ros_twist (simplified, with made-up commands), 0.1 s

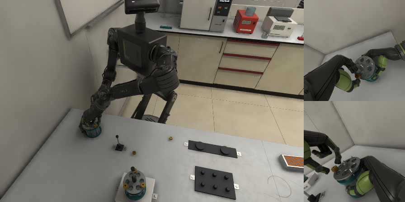R 514 86 37, 30 88 -37, 95 -27 14, 72, tips 15 9 124, 21 103 125, 4 90 126, -13 92 122, -27 93 108. L 507 125 109, -1 0 -100, -86 51 0, 24, tips 15 -27 124, 24 -67 125, 6 -67 125, -10 -41 66, -21 -40 59. Base. Camera 726 740 824, -54 -49 -69, -68 73 1

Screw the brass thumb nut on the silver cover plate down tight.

right_twist: {linear: {x: 0.000, y: 0.000, z: 0.000}, angular: {x: 0.00, y: 0.00, z: 0.00}}
right_gripper: {position: 0.057}
right_thumb: {thumb_x: 0.000, thumb_y: 0.000, thumb_z: 0.000}
right_index: {index_x: 0.000, index_y: 0.000, index_z: 0.000}
right_middle: {middle_x: 0.000, middle_y: 0.000, middle_z: 0.000}
right_ring: {ring_x: 0.000, ring_y: 0.000, ring_z: 0.000}
right_little: {little_x: 0.000, little_y: 0.000, little_z: 0.000}
left_twist: {linear: {x: 0.004, y: -0.006, z: -0.006}, angular: {x: -0.01, y: -0.06, z: 1.36}}
left_gripper: {position: 0.024}
left_thumb: {thumb_x: 0.000, thumb_y: 0.000, thumb_z: 0.000}
left_index: {index_x: 0.000, index_y: 0.000, index_z: 0.000}
left_middle: {middle_x: 0.000, middle_y: 0.000, middle_z: 0.000}
left_ring: {ring_x: 0.000, ring_y: 0.000, ring_z: 0.000}
left_little: {little_x: 0.000, little_y: 0.000, little_z: 0.000}
cmd_vel: {linear: {x: 0.000, y: 0.000}, angular: {z: 0.00}}
